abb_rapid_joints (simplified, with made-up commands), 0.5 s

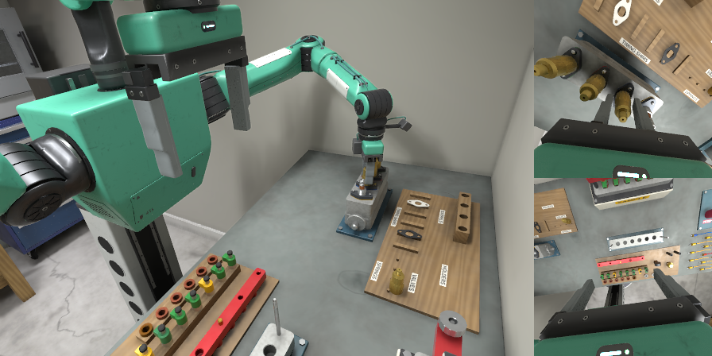R joints 144 40 -110 104 133 -97 59, 465 -187 474, 0 0 -100, 0 -100 0, 110. L joints 114 64 -123 113 95 -76 68, 521 363 141, 0 0 -100, 40 -92 0, 37. Torso joints 630. Base. Camera 674 -411 592, -47 73 -50, 87 49 -9
T_ROB_R: MoveAbsJ [144.2,40.2,-110.2,104.2,132.6,-97.3,59.3], v10, fine, tool0;
T_ROB_R: g_MoveTo 110.0;
T_ROB_L: MoveAbsJ [114.1,64.2,-122.7,112.6,95.4,-76.1,68.1], v10, fine, tool0;
T_ROB_L: g_MoveTo 36.8;
Set_torso [629.6];
Set_base [0.0,0.0,0.0];

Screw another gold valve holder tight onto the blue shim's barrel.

T_ROB_L: MoveAbsJ [113.8,64.2,-122.2,112.5,95.4,-76.3,62.5], v10, fine, tool0;
T_ROB_L: g_MoveTo 18.8;
Set_base [0.2,-0.2,0.0];
